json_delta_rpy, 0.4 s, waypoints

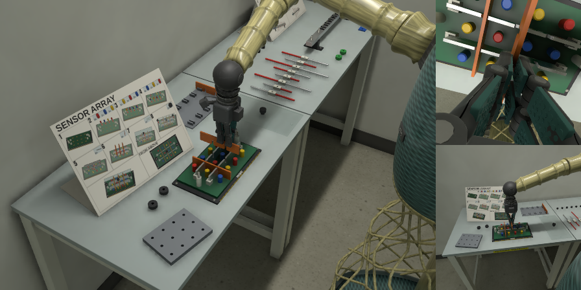R 683 -90 132, 0 0 -100, -38 -92 -1, 4. Camera 549 1049 1058, 11 -76 -64, -99 -15 1

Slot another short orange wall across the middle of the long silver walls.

{"arm": {"position": {"x": 0.9, "y": 0.6, "z": -23.5}, "grip": 0.00}}
